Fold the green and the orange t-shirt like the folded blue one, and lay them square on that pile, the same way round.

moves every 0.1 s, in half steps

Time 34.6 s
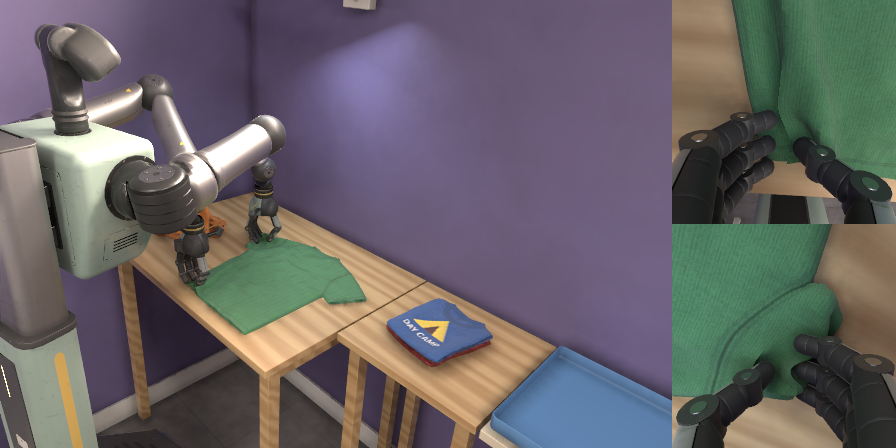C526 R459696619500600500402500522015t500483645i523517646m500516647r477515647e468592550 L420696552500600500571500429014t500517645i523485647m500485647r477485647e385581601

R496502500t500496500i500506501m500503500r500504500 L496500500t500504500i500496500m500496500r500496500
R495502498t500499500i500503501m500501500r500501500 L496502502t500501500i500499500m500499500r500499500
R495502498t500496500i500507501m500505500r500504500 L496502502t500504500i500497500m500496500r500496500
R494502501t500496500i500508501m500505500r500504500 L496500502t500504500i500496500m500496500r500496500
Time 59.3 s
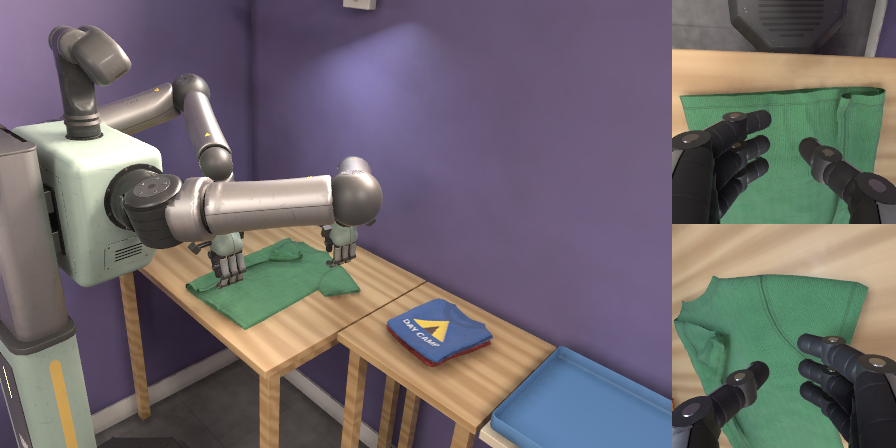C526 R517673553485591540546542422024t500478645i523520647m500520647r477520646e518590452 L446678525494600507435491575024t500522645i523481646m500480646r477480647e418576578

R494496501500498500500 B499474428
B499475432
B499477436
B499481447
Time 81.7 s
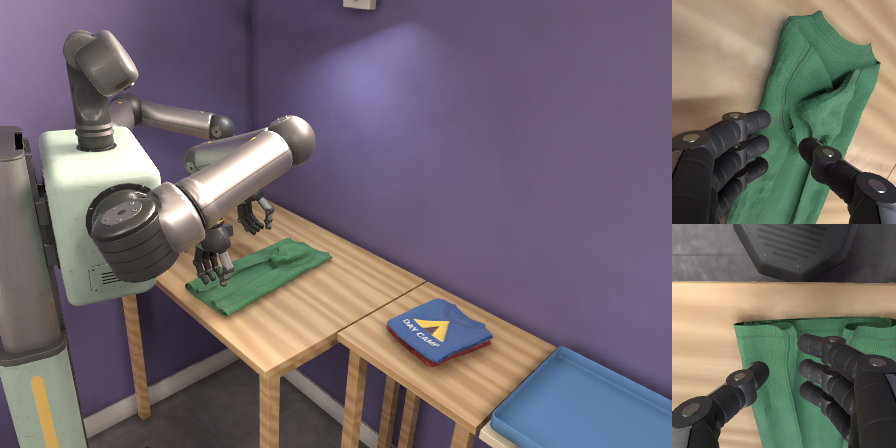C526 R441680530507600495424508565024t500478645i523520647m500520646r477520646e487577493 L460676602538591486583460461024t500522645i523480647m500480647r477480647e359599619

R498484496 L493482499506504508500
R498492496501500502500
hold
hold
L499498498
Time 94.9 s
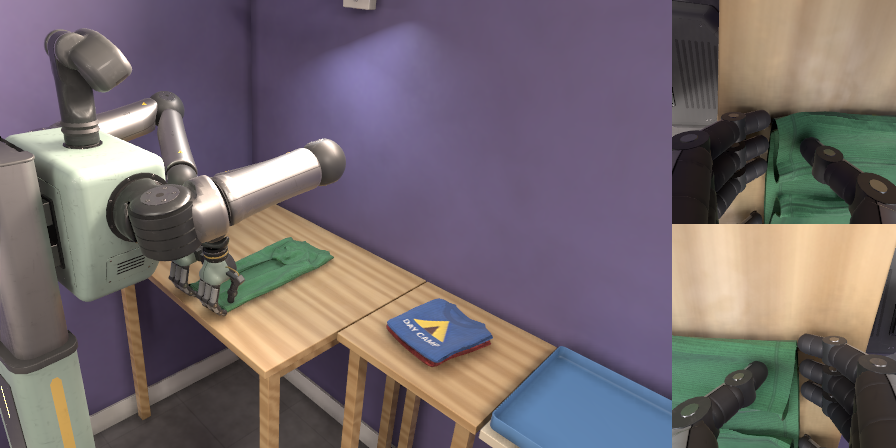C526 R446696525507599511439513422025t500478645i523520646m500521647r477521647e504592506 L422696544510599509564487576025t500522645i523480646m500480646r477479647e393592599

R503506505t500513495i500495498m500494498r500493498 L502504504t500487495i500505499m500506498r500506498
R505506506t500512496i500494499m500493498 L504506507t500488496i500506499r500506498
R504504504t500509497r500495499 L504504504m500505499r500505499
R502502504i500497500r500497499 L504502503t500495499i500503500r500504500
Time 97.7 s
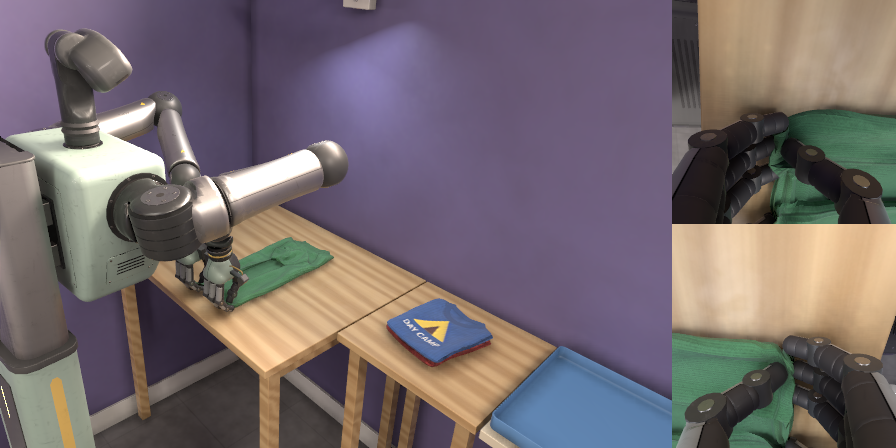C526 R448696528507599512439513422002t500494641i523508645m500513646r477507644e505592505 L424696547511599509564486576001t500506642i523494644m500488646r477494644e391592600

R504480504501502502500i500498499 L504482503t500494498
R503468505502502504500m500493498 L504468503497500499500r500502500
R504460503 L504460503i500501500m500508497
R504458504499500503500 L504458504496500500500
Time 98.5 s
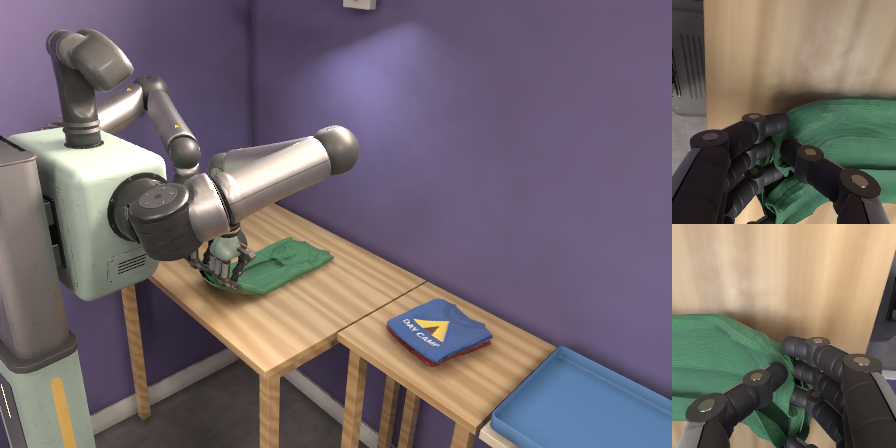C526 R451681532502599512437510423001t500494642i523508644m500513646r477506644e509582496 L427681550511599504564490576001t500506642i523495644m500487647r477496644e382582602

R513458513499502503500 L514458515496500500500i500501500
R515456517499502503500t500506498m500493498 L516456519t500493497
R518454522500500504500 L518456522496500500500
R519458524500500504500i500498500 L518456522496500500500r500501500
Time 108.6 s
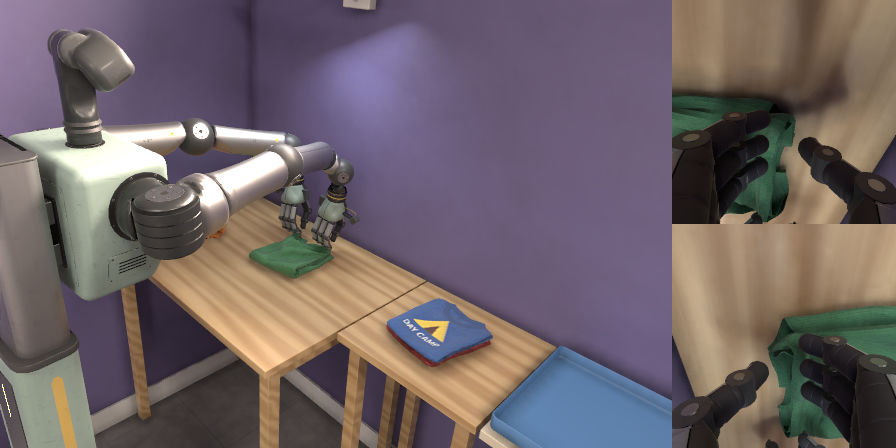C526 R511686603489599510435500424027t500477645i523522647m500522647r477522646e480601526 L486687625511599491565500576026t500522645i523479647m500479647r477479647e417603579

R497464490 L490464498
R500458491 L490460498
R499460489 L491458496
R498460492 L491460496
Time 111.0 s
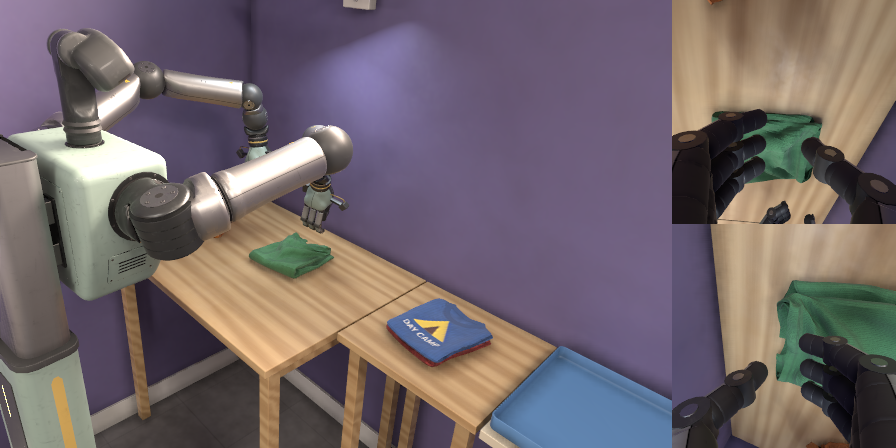C526 R502669599501593538451534420026t500477645i523521647m500521646r477521646e506583501 L457657624514598489565499576029t500524645i523477647m500477647r477477647e380573600

R469502504521490485500 L452480475
R465504506521490483500t500501500i500499500 L448478472
R464504509522490482500 L446478469
R462504510523490479500 L447480471
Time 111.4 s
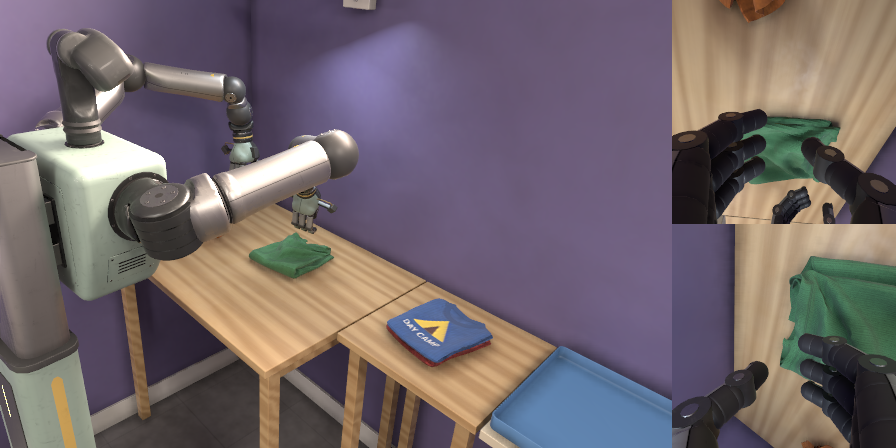C526 R496670602510584553462552424026t500478645i523521647m500521646r477521646e509584497 L446653618514598489565500576029t500524645i523477647m500477647r477477647e367570603

R464504509523490479500 L448482472
R465504511522490482500 L453482472
R470506511521492483500m500499500r500499500 L457484472
R472508507519494484500 L463486476
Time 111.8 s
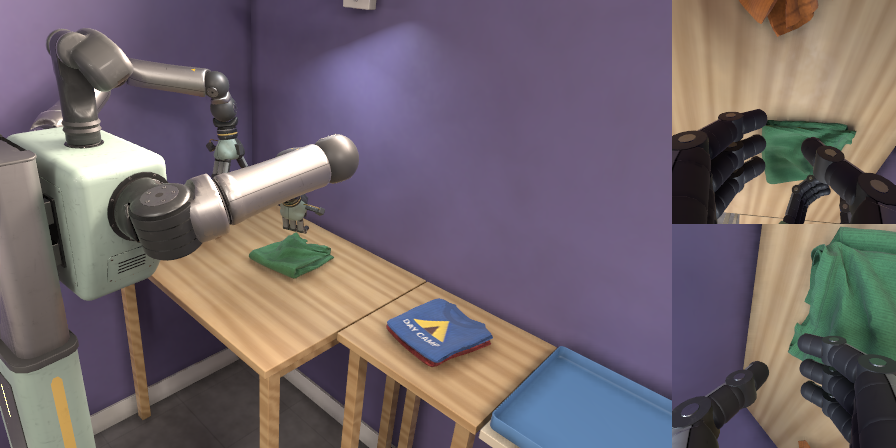C526 R489672605517573566476568431025t500478645i523520647m500521646r477521646e509586497 L436650613514598489565499576029t500524645i523477647m500477647r477477647e355568604

R476508505513494487500 L470488479
R482506504511494490500 L479490484
R488506504e496506509 L487494488
R496510500504500498500e496506509 L495498494
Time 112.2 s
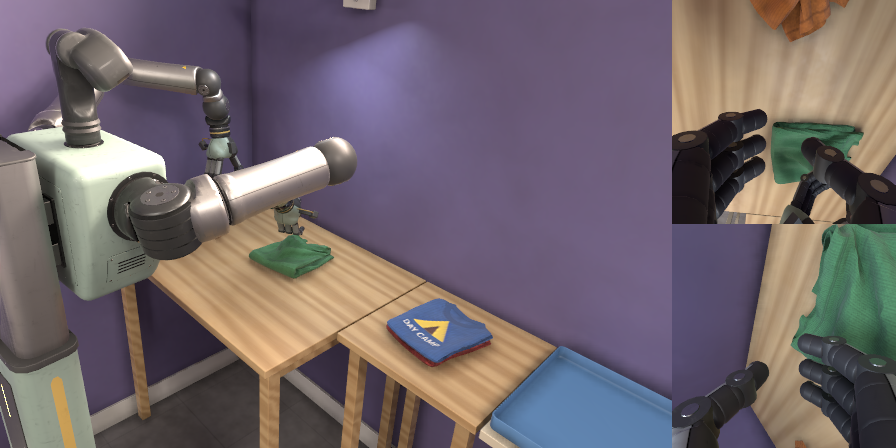C526 R485673607519567572482574435025t500478645i523520647m500520646r477520646e509588499 L432648610513599489565500576029t500524645i523477647m500477647r477477647e350568605

R497514499
R501522497 L498498496
R501524497
R501528497
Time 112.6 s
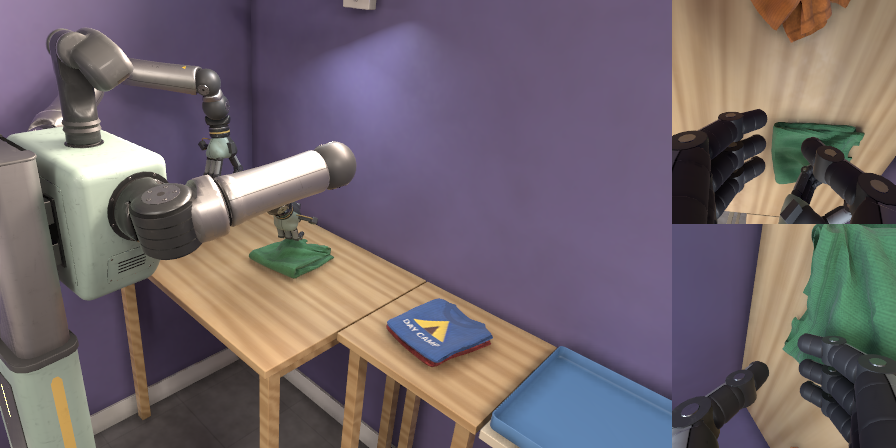C526 R485678607519567572482574436025t500478645i523520647m500520646r477520646e509591500 L432648610513599489565500576029t500524645i523477647m500477647r477477647e350568605

R499528498
R498530496
R499528498
R501528497
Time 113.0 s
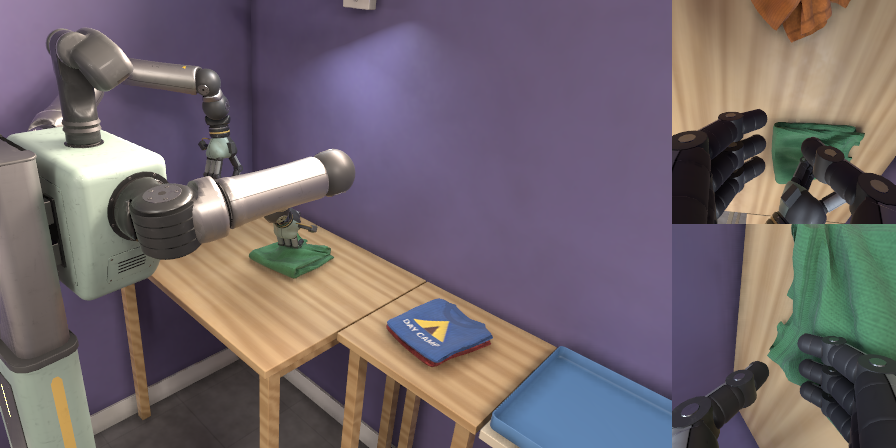C526 R485685607519567572482574436025t500478645i523520647m500520646r477520646e508595501 L432648610513599489565500576029t500524645i523477647m500477647r477477647e350568605

R501522497
R498514496
R496510497
hold
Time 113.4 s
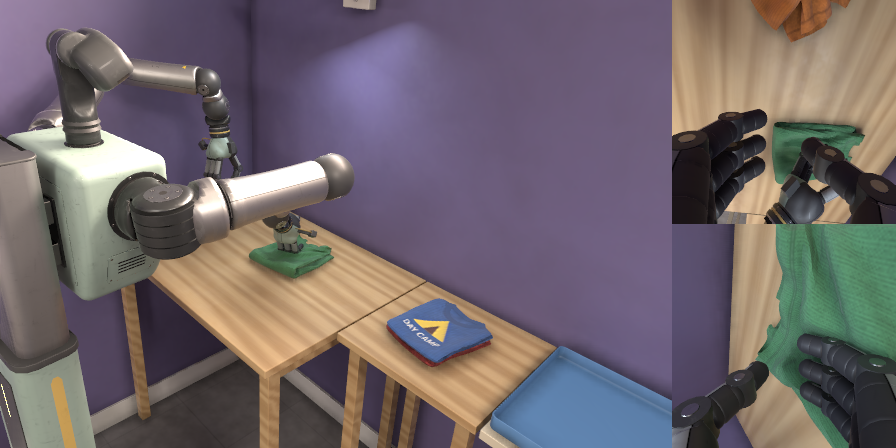C526 R485689607519567572482574436025t500478645i523520647m500520646r477520646e508598502 L432648610513599489565500576029t500524645i523477647m500477647r477477647e350568605

hold
R501498497
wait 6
R502498499 L504498498
hold
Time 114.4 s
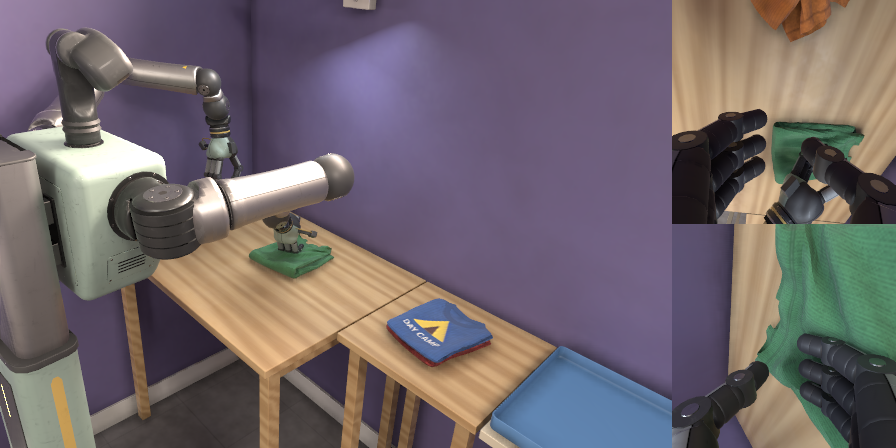C526 R485689607519567572482574436025t500478645i523520647m500520646r477520646e508598502 L433648610513599489565500576029t500524645i523477647m500477647r477477647e350568605

hold
hold
Ri500501500
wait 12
R500494500i500500501
R500486500
R499478498
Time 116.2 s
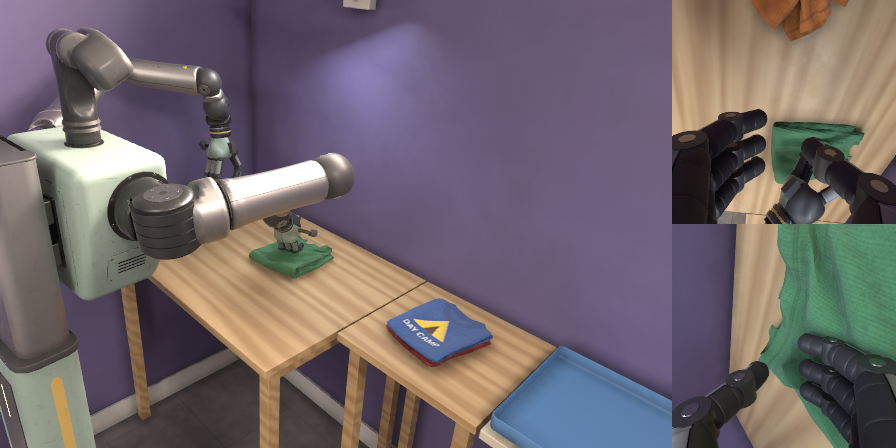C526 R486688607519567572482574436025t500478645i523520647m500520646r477520646e508597501 L433648610513599489565500576029t500524645i523477647m500477647r477477647e350568605

R498472496
R499464498i500500499e498474496
R501460497
R499460498
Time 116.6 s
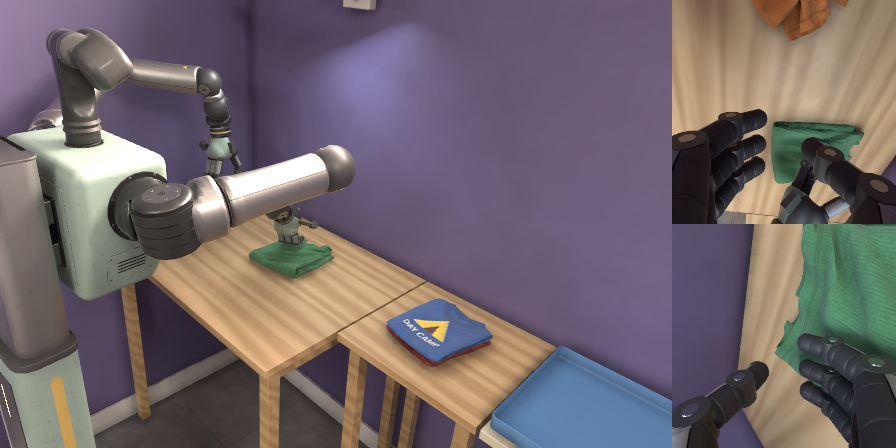C526 R486681607519567572482575436025t500478645i523520647m500520646r477520646e508592500 L433648610513599489565500576029t500524645i523477647m500477647r477477647e350568605

R499462498
R501464497
R501466497
R499476498
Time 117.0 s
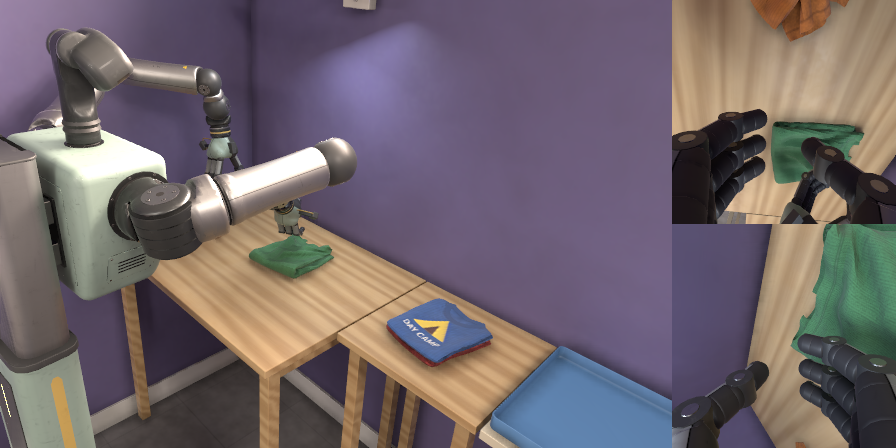C526 R486673607519567572482575436025t500478645i523520646m500520646r477520646e509588499 L433648610513599489565500576029t500524645i523477647m500477647r477477647e350568605

R499484498
hold
hold
hold
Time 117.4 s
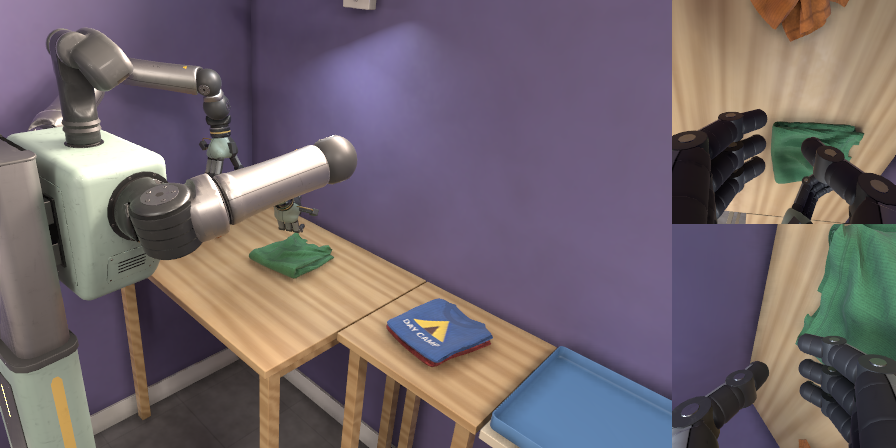C526 R486671607519567572482574436025t500478645i523520646m500520646r477520646e509587498 L433648610513599489565500576029t500524645i523477647m500477647r477477647e350568605

R500496496500504504500
R498496492498512510500t500499500i500501500m500501500r500501500
R498494487496524520500
R496492484496534529500
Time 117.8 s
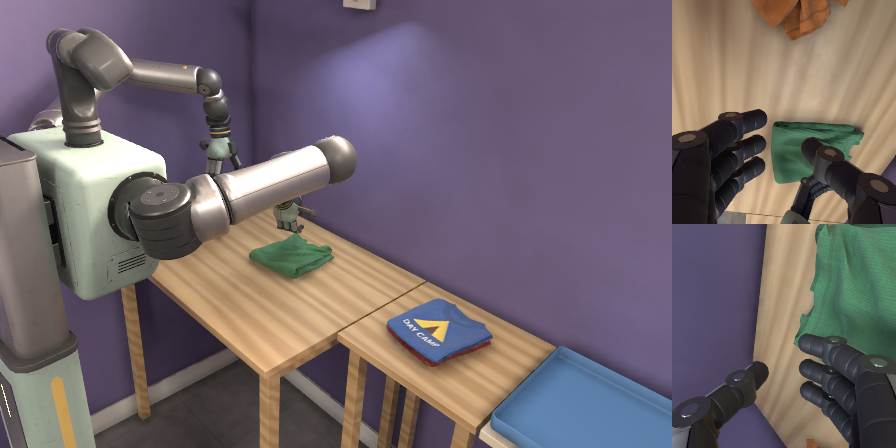C526 R485671605521569569470571437025t500478645i523521646m500521646r477521646e509588499 L433648610513599489565500576029t500524645i523477647m500477647r477477647e350568605

R497492481497542535500m500501500r500501500e494504510
R496492479497548539500t500499500i500501500m500501500r500501500
R496490478497554544500
R495490476496556545500t500499500i500501500m500501500r500501500
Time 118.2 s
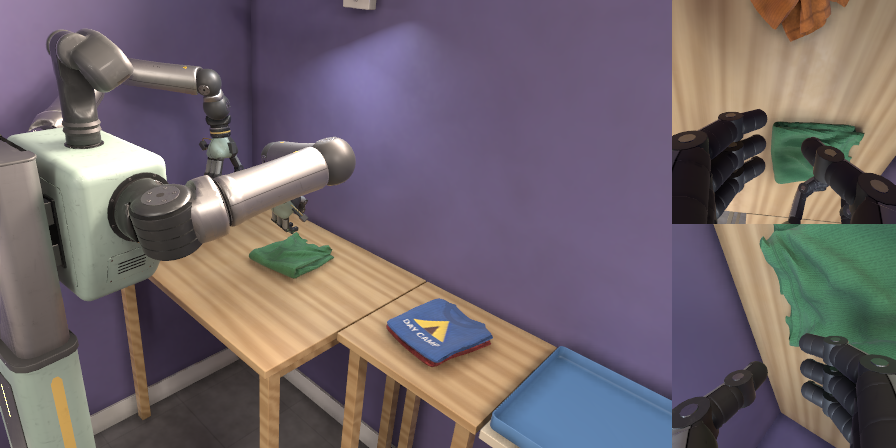C526 R485669601522577559431555453027t500477645i523522646m500522647r477521646e508589500 L433648610513599489565500576029t500524645i523477647m500477647r477477647e350568604

R495492476496554545500
R495492476498552541500t500499500i500501500m500501500r500501500
R493494477500550536500e499504503
R492496479500546531500t500499500i500501500m500501500r500501500
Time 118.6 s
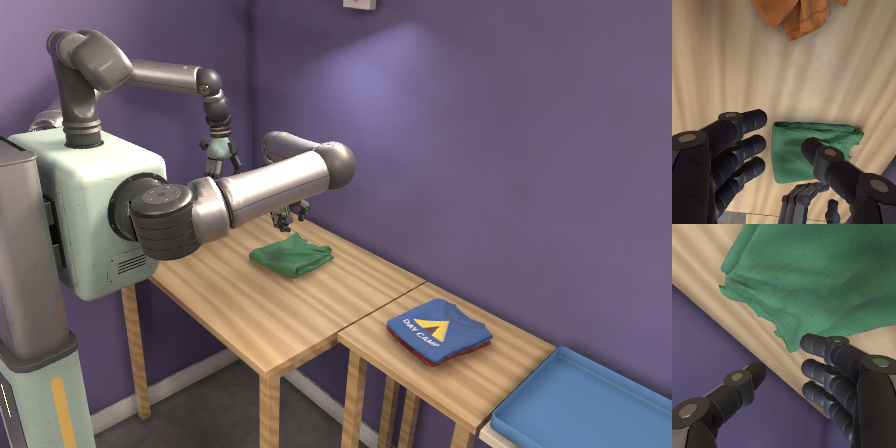C526 R484668596518585549405529486029t500476645i523523647m500522647r477522646e508591500 L433648610513599489565500576029t500524645i523477647m500477647r477477647e350568605

R488498481501544529500t500499500m500501500r500501500
R487500479503546528500t500499500i500501500m500501500r500501500
R486504480504550525500m500501500r500501500
R486504480505554524500t500499500i500501500m500501500r500501500e496512509
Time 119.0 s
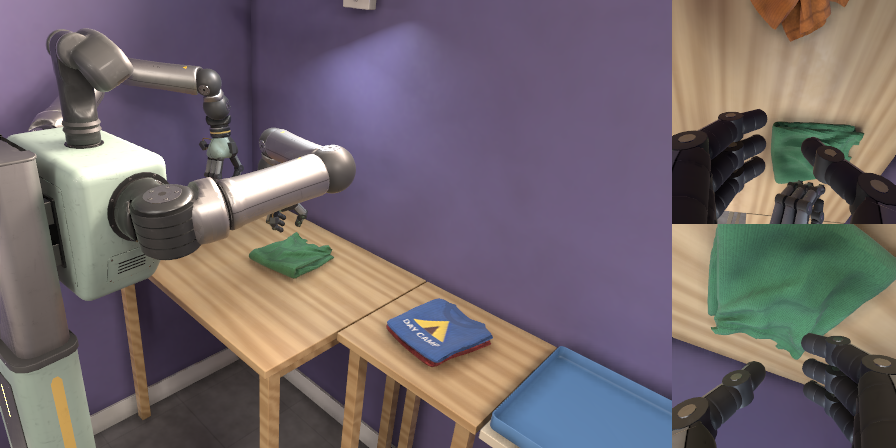C526 R481669592517588544403509520031t500475645i523523647m500523647r477523646e508593501 L433648610513599489565500576029t500524645i523477647m500477647r477477647e350568605

R483506479506558526500t500499500i500501500m500501500r500501500e490490512
R482508478504562527500t500499500i500501500m500501500r500501500e489480510
R483508479504562527500t500499500i500501500m500501500r500501500e485478514
R483510479504564527500t500499500i500501500m500501500r500501500e485480514
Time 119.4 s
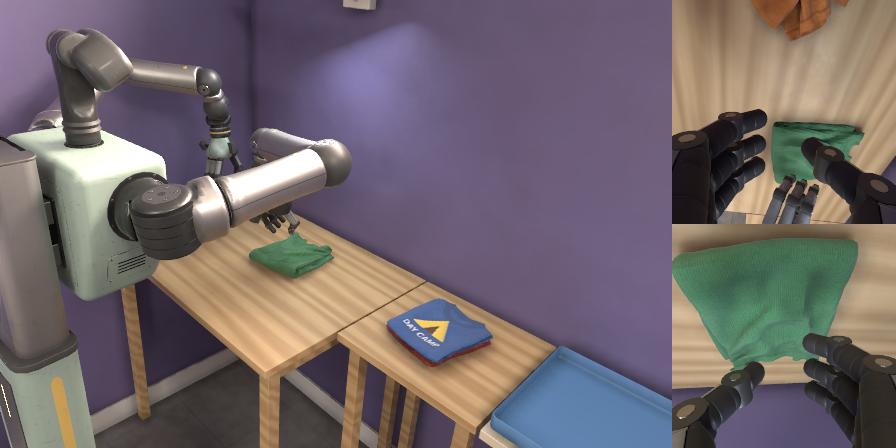C526 R478671588519590539421490561033t500474645i523524647m500524647r477524647e506590503 L433648610513599489565500576029t500524645i523477647m500477647r477477647e350568605

R485510479506562526500t500499500i500501500r500501500e486478512
R486512480505560524500t500499500i500501500m500501500r500501500e487488513
R487510482504556522500t500499500i500501500m500501500r500501500e489488510
R487512484506552521500e491494509
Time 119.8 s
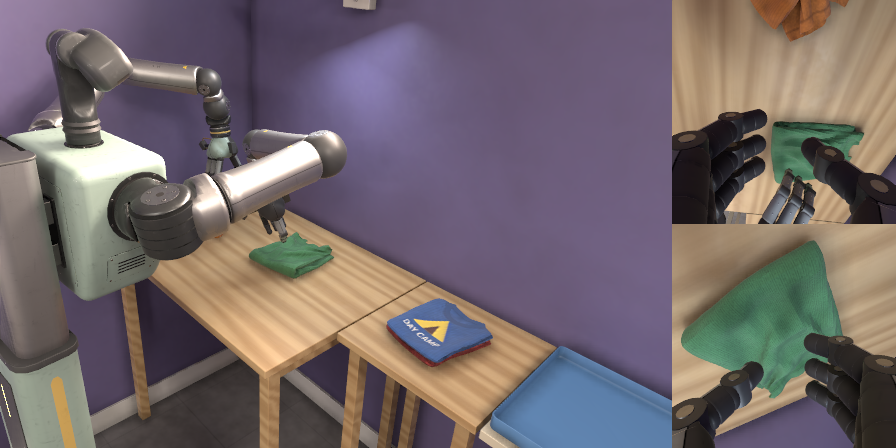C526 R474673584519592534458476588034t500473645i523525647m500525647r477525647e503586505 L433648610513599489565500576029t500524645i523477647m500477647r477477647e350568605

R486512485507550519500
R486516485509550518500
R487518487509554518500e495502507
R488520486511556517500e493498508
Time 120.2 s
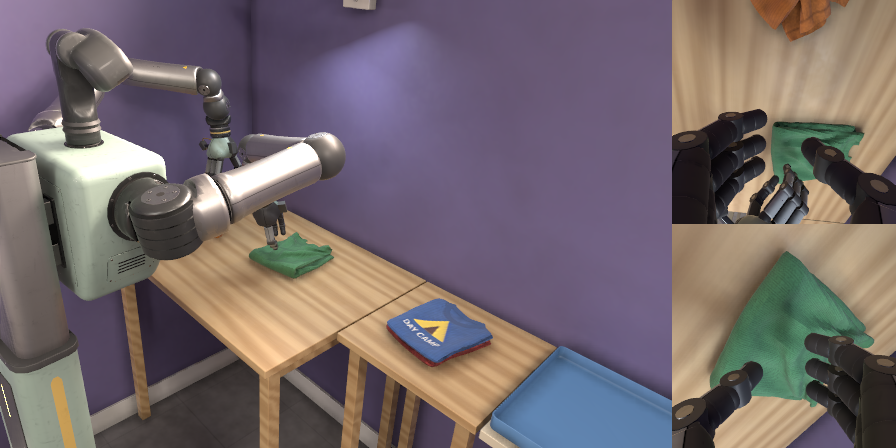C526 R472677581519593532498468595035t500473645i523526647m500526647r477526647e502587506 L433648610513599489565500576029t500524645i523477647m500477647r477477647e350568605

R487518487511556517500e494510510
R487522487511556517500
R490518489512550514500
R489516492511544513500e502550508
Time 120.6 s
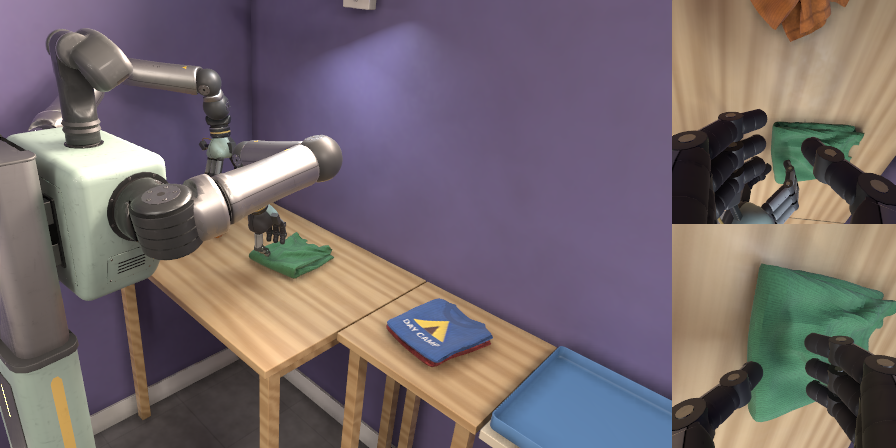C526 R469682579521593531540463584035t500473645i523526647m500526647r477526647e502591508 L433648610513599489565500576029t500524645i523477647m500477647r477477647e350568605

R491508496506528508500e506570504
R497506495503516505500e510578497
Re507552496
hold
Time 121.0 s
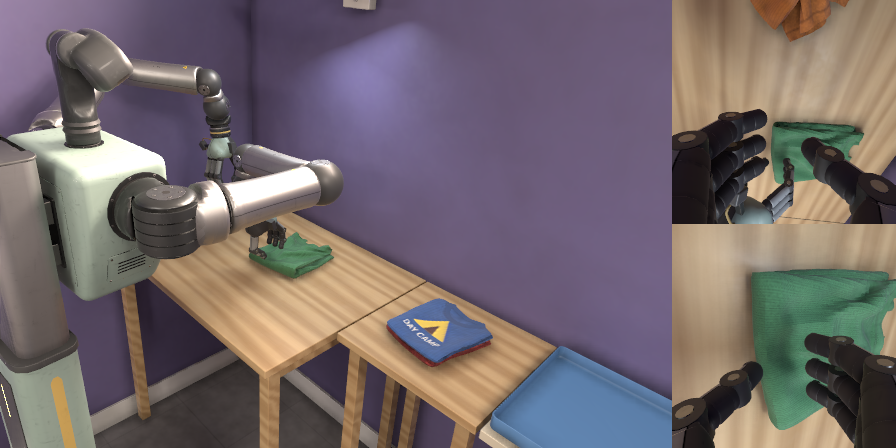C526 R468684578521593530554463576035t500473645i523526647m500526647r477526647e503604508 L433648610513599489565500576029t500524645i523477647m500477647r477477647e350568604

hold
hold
R499500498
R501504497e500492504
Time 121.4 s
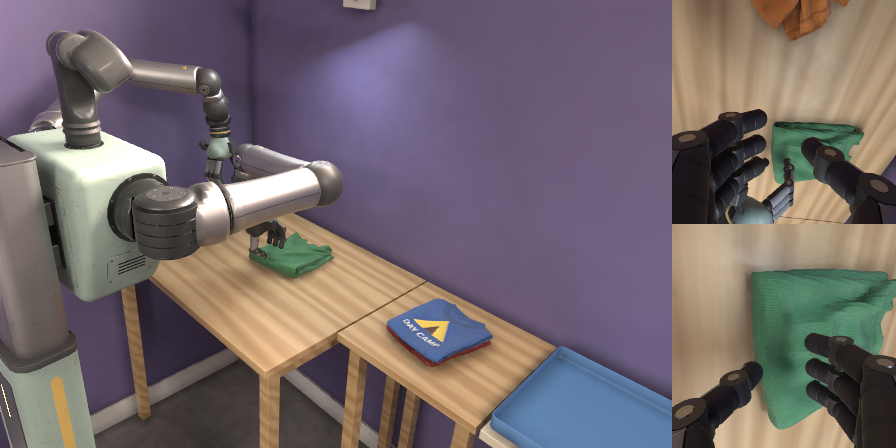C526 R468683579521593530553463576035t500473645i523526647m500526647r477526647e503604508 L432648610513598489565500576029t500524645i523477647m500477647r477477647e350568604

R501510497498498501500e499490503
R501512497e498492505
R499516498496498502500e496492504
R501518497496498502500e497498504
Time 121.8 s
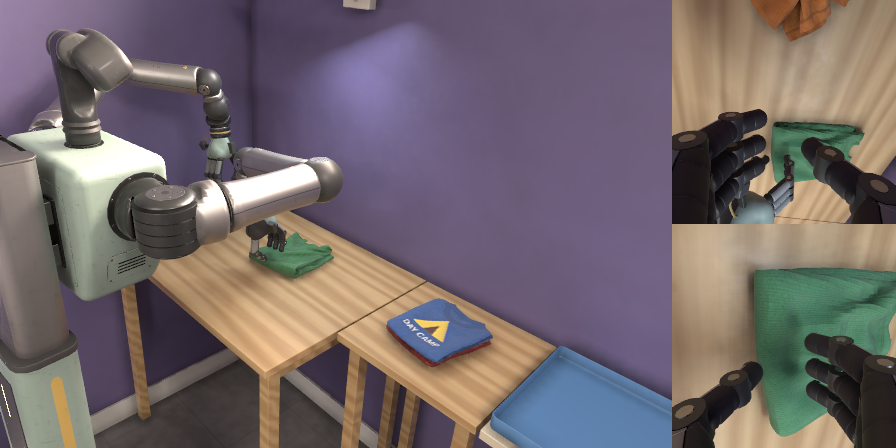C526 R468687579521594529553465577035t500473645i523526647m500526647r477526647e502602509 L433648610513599489565500576029t500524645i523477647m500477647r477477647e350568605

R501518497497498504500e499498503
R501520497497498504500e498500505
R501520497496498502500e496498504
R499518498496498502500e493498508
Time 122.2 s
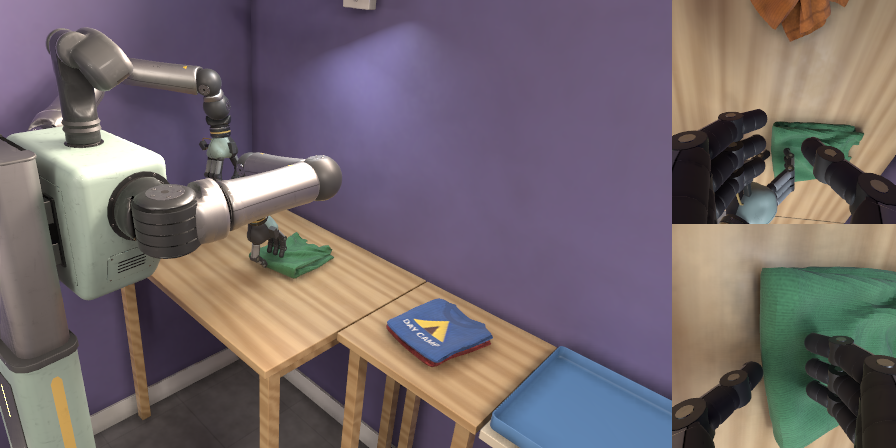C526 R468691579518595526552468579035t500473645i523526647m500526647r477526647e502601509 L433648610513599489565500576029t500524645i523477647m500477647r477477647e350568605

R501516497496498502500e496502506
R501512497497498504500
R501510497
R500510496
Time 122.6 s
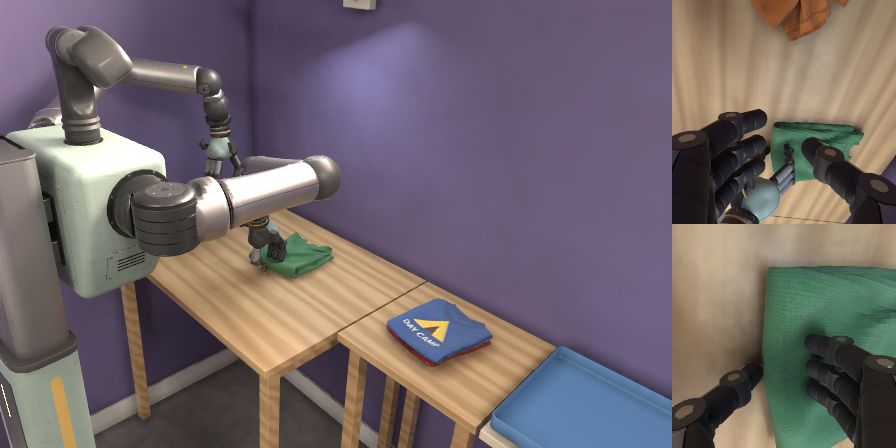C526 R468694579516596524552471580035t500473645i523526647m500526647r477526647e502602510 L433648610513599489565500576029t500524645i523477647m500477647r477477647e350567605

hold
R500502500500500500500
Rt500498500
hold
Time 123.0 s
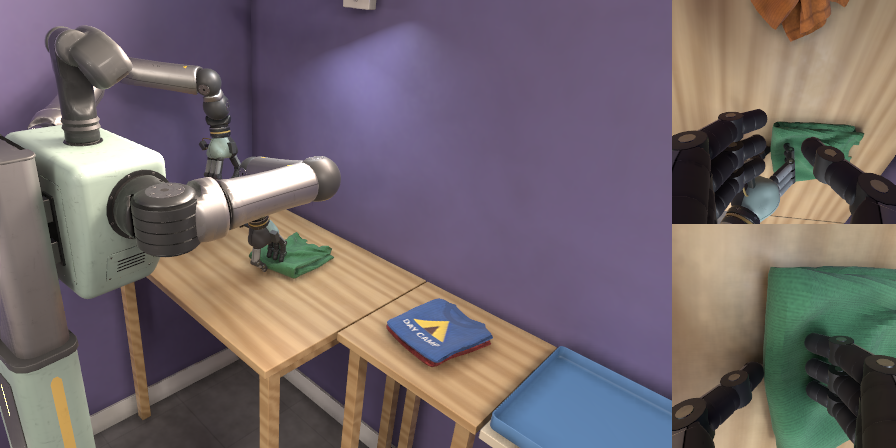C526 R468695579516596524551471581034t500474645i523526647m500526647r477526647e501602510 L433648610513599489565500576029t500524645i523477647m500477647r477477647e350567605

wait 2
Rt500498501
Rt500499501i500499500m500499500
R501502497t500503499i500497499m500497499r500498499
Rt500509498i500495499m500494499r500495499
Rt500514496i500492498m500492498r500492498
R500500500
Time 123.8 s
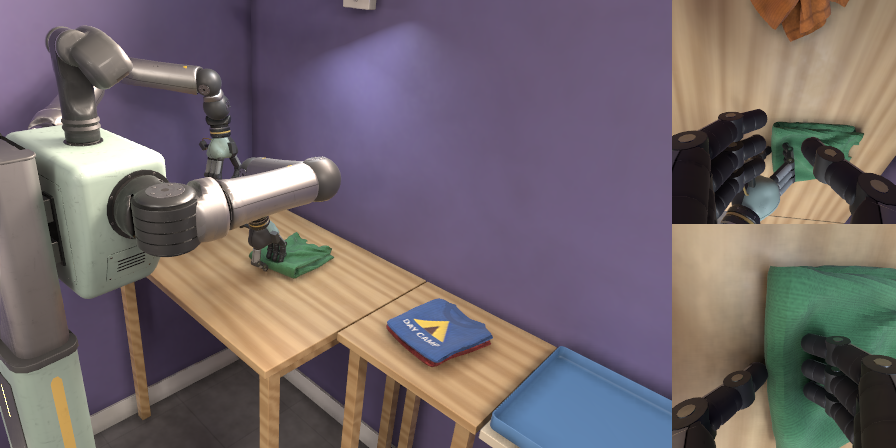C526 R469695579516596524551471581024t500480643i523522646m500521646r477522646e502603510 L433648610513599489565500576029t500524645i523477647m500477647r477477647e350567605

R500500500t500511497i500493499m500494499r500493499
R502500499i500494499m500495499r500494499
R503500501t500506498i500495499m500495499
R504500503t500505499i500495499m500495499r500495499
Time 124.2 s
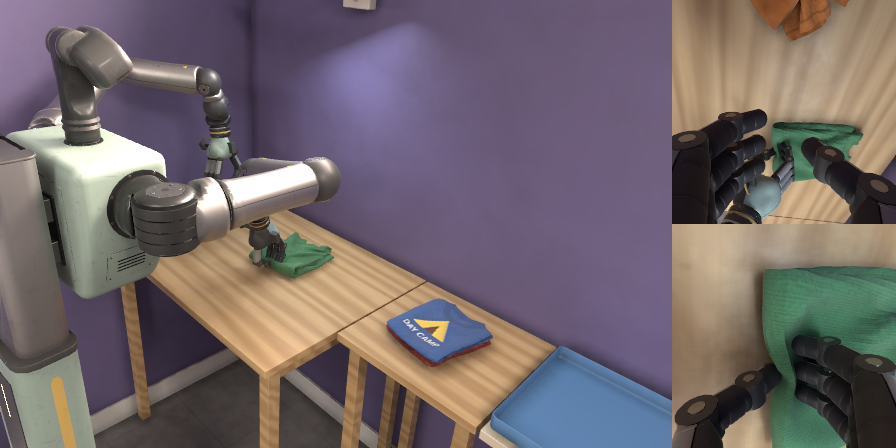C526 R469696579516596524552471581008t500489640i523515645m500515645r477515644e501603510 L433648610513599489565500576029t500524645i523477647m500477647r477477647e350567605

R503502501m500496500r500496500
R502502499t500504500i500496500m500496500r500496500
R502500499m500496500r500497500
R503500501t500504499i500496500m500495499r500497500
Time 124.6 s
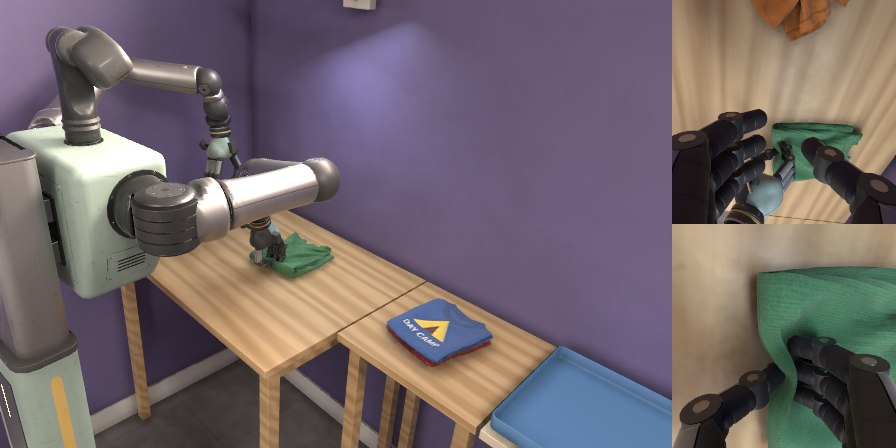C526 R469696580516596524552471580003t500492641i523512644m500513645r477511644e501603510 L433648610513599489565500576029t500524645i523477647m500477647r477477647e350567605

R503502501t500505499i500496500m500495499r500497500
R503502501r500497499
R503502501t500506498i500497499m500494498r500497499
R503504501i500497499m500493498r500497499
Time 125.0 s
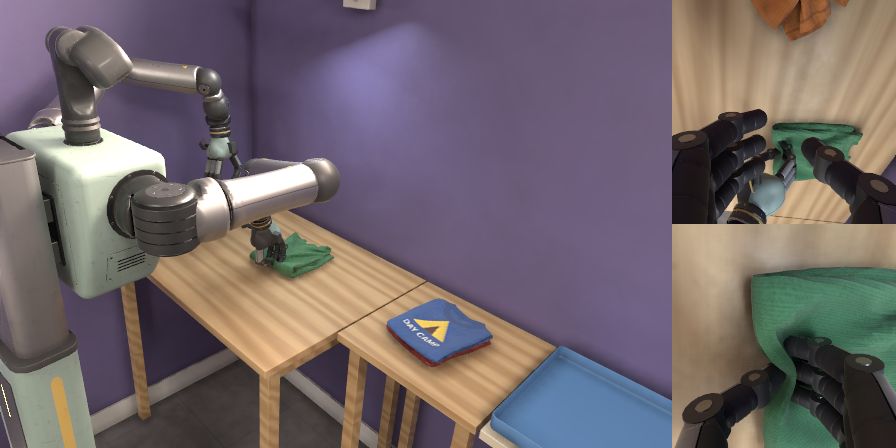C526 R470696581516596525551471581002t500493641i523509644m500512646r477509644e501603510 L433648610513599489565500576029t500524645i523477647m500477647r477477647e350567605

Rt500506498r500497500
R502502499
Ri500498500
Rt500507497i500497500m500492498r500497499
R502504499
hold
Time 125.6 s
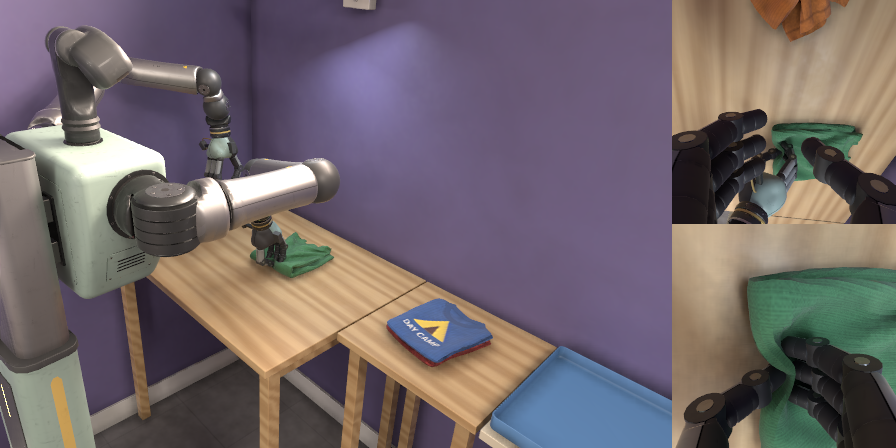C526 R470696581516596525552470580001t500493642i523507644m500512646r477507644e501604510 L433648610513599489565500576029t500524645i523477647m500477647r477477647e350567605

hold
Ri500498500
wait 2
R501500497m500492497
R501494497
R502484499497500499500
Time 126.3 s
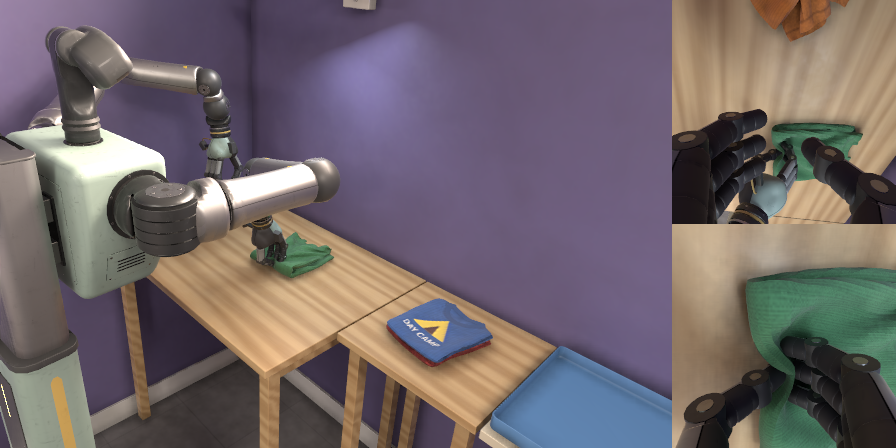C526 R470696581516596524552471581001t500493642i523506644m500512646r477507644e501603510 L433648610513599489565500576029t500524645i523477647m500477647r477477647e350567605

R503476501
R502468504498500501500
R502462504t500507497r500498500
R504460504498500501500
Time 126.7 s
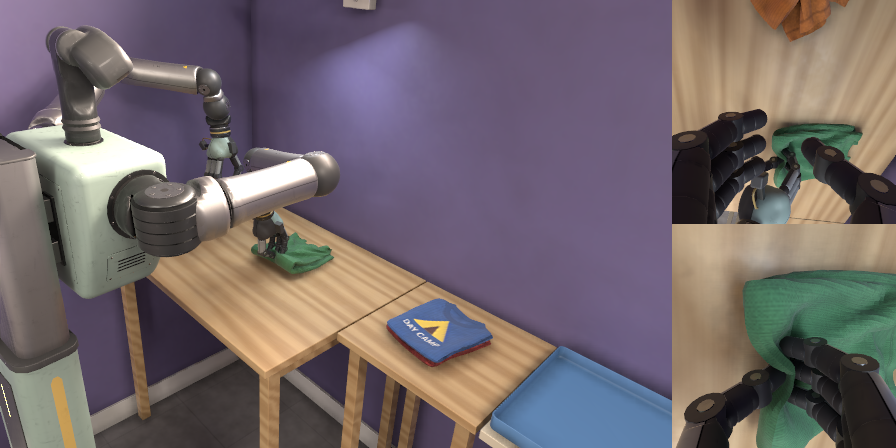C526 R471689583516596523552472581001t500493642i523506644m500512646r477506644e501600510 L433648610513599489565500576029t500524645i523477647m500477647r477477647e350567605

R504458504i500498500
R504458504498500501500t500508497m500491497e495472503
R505460506496500502500r500498499e491462504
R506460508i500498499e490456503
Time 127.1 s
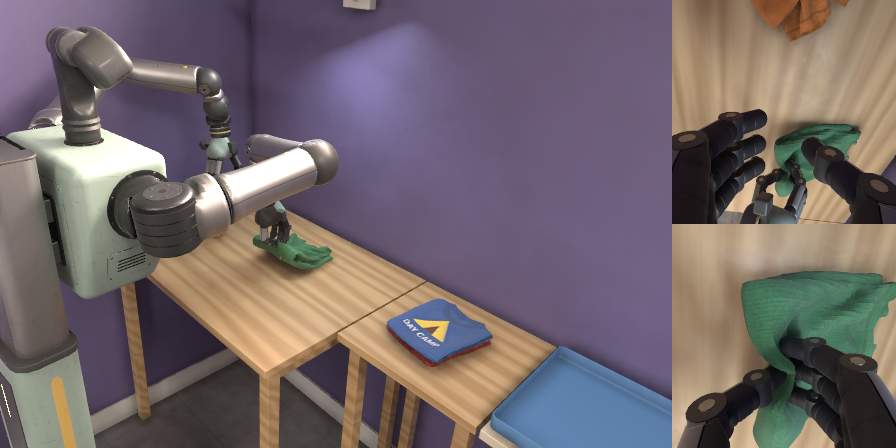C526 R472680584515597521552474582001t500494642i523505645m500512647r477505644e500593511 L433648610513599489565500576029t500524645i523477647m500477647r477477647e350567605

R507458510498500501500i500497499m500490497e490462503
R510460511496500502500e490472503
R511458513t500508496e487468504
R512456514496500502500r500498499e480456505
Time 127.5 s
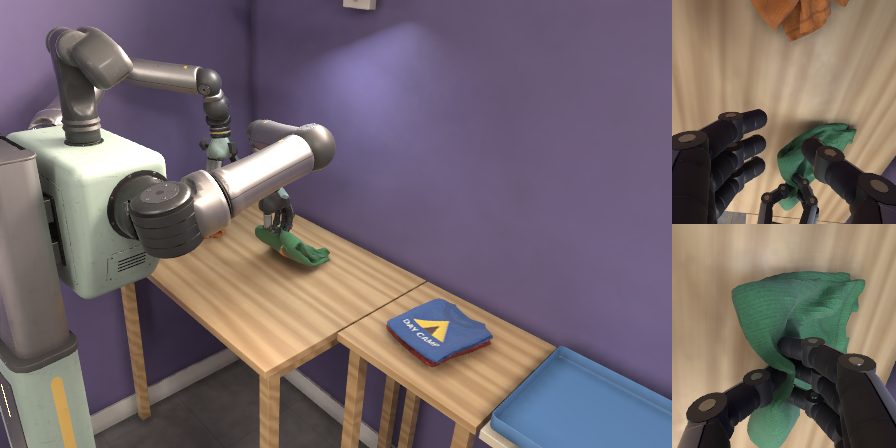C526 R474671588514597519552477582001t500494642i523504644m500512647r477505644e497585511 L433648610513599489565500576029t500524645i523477647m500477647r477477647e350567605

R513454516496500502500t500509496e477454507
R514454515497500504500e477458507
R514456515497500504500r500498500e479466506
R516456514496500502500m500489496
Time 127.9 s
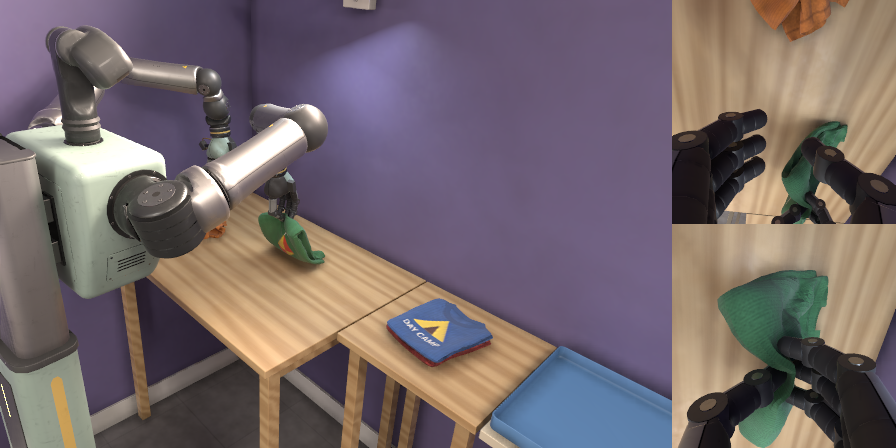C526 R477662592511598517553480583001t500494642i523504644m500512647r477504644e493576512 L433648610513599489565500576029t500524645i523477647m500477647r477477647e350567605

R515458513i500498499
R514460511498500501500
R514458511499498503500r500498499e479476506
R517456512497498504500e472468507
